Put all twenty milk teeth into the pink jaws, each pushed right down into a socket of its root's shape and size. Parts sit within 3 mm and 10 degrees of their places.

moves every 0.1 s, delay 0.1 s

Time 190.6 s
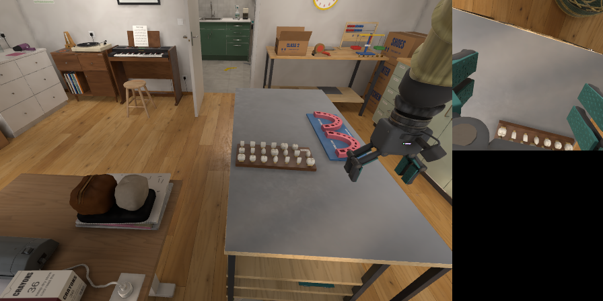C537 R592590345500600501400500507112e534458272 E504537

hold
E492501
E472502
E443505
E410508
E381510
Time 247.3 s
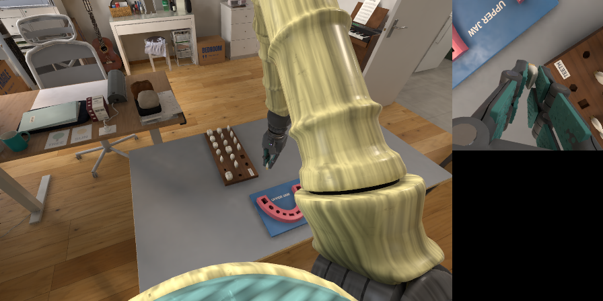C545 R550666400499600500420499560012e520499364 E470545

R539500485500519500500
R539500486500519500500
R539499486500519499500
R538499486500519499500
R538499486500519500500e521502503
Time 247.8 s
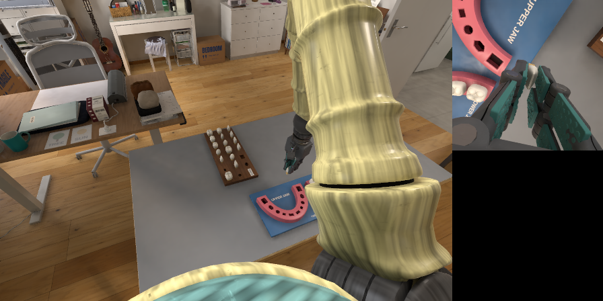C545 R571666393499600500446499584012e535498365 E470545

R539499485499519500500e520503503
R539500485499519499500e520503503
R539500486500519499500e520503503
R538500486500519499500
R538500485500519500500
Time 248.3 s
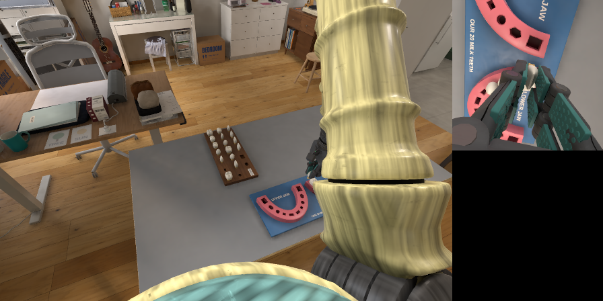C545 R594666384499600500483500599012e547499367 E470545

R538501485500519500500
R539504485500519500500
R537506487500518499500
R533509488500517499500e517515508
R528511490500515499500e515516509
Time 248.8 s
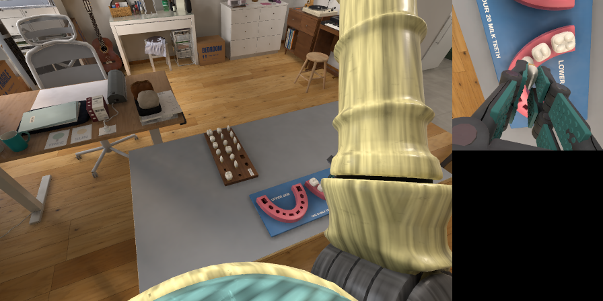C545 R613670377499600500517500599012e560504370 E470545

R517511493500511499500e514513506
R508510496500507500500e511508504
R502505498500503500500e505505502
Re501501501
R499499500
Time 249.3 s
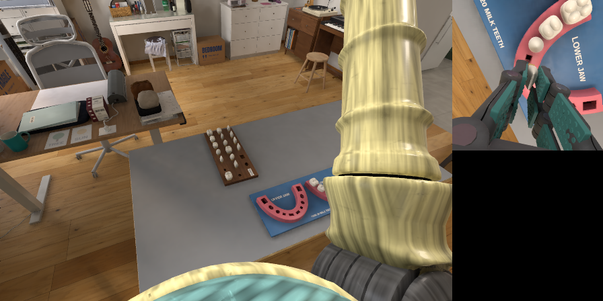C545 R617674376499600500526500597012e564509372 E470545

hold
R499501499
R499506499499500501500
R498513499499501502500
R498516499499501502500
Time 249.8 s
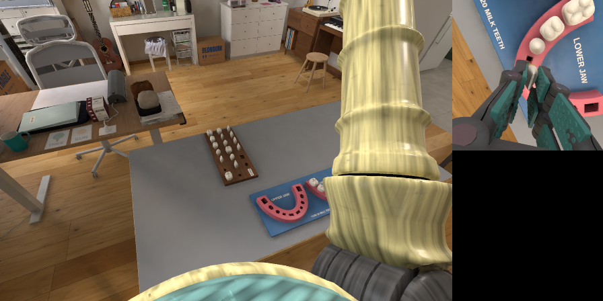C545 R617677376498600499526502597012e566511373 E470545

R499517499
R500516499
R500514499
R499514499
R499514500
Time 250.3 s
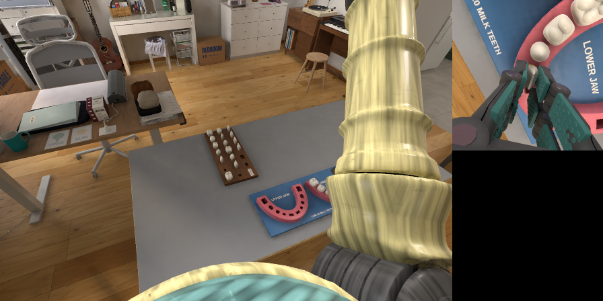C545 R617685376497600498526502596012e572517375 E470545

R500509500
R500503500
hold
hold
R500501500500500500510
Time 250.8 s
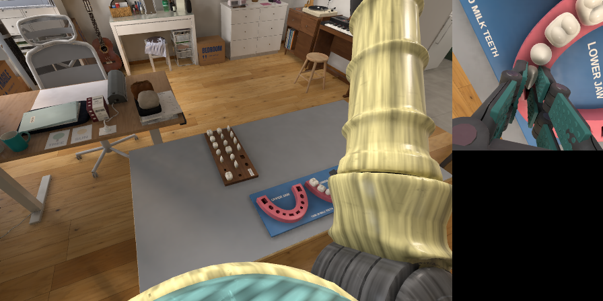C545 R617688376496600499526502596012e575519375 E470545

R500501500500500500509
hold
hold
R499497499
R499490499
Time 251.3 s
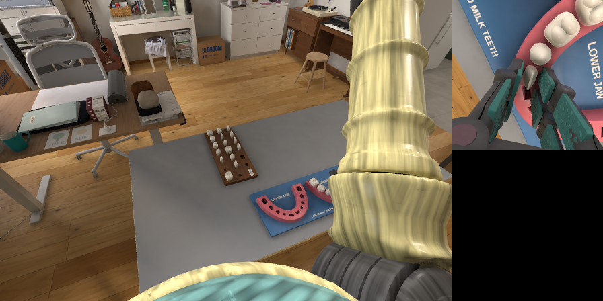C545 R617687376496600499526502596022e574518375 E470545

R499481500
R499474500
R494471502500496500505
R486472506500488500500e472480493
R477478510500482500500e471483494
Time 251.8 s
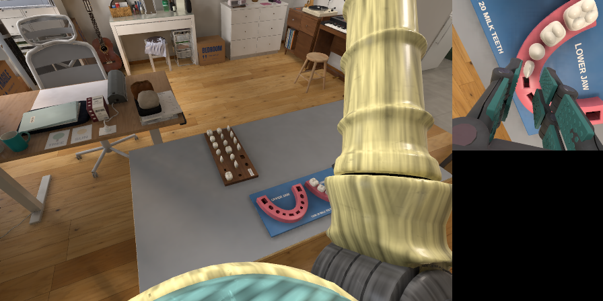C545 R613673377497600499515502599027e564509372 E470545

R470486513500481500500e473487495
R467492514500481500500e475490497
R466495514500481501500e477493498
R465497515500481501500
R465499515500481501500
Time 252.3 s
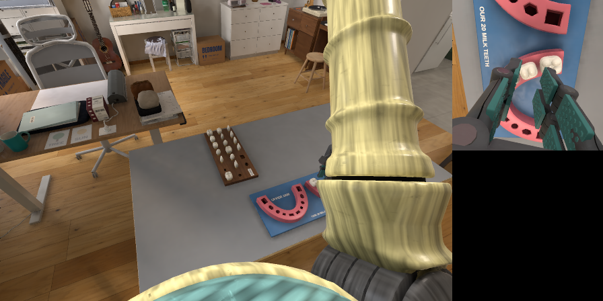C545 R595670385497600498479502598027e551504370 E470545

R466499515500481500500
R466499515500481500500
R466500515501481501500
R465500515501481501500
R466500515500481501500
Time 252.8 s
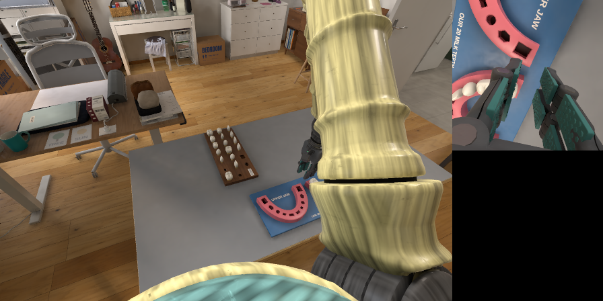C545 R576670394497600497446501584027e540502369 E470545

R466500515500481500500
R465500515501481500500e478501498
R465499515501481501500e479501498
R466500514501481501500
R466500515501481501500
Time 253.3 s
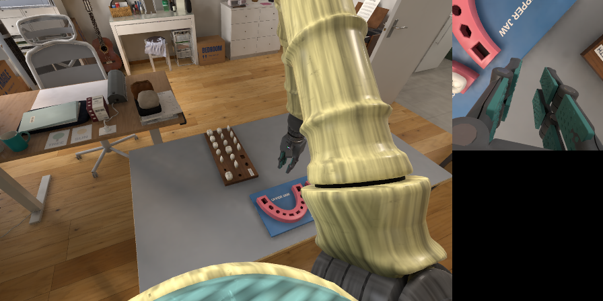C545 R558670402498600498420500559027e527503368 E470545

R466500515500481500500
R466499515500481500500
R465500514501481500500
R465500515501481501500
R467500515501481501500
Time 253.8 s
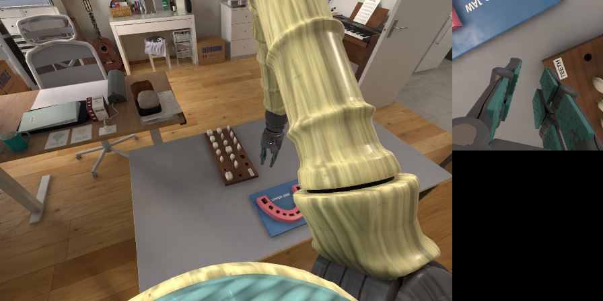C545 R542670410499600498405500531027e516505367 E470545

R467501515501481500500
R466502515501481500500e480507498
R465503515501481500500e481508498
R465504514501481501500e485508500
R467507514501481501500e486510501
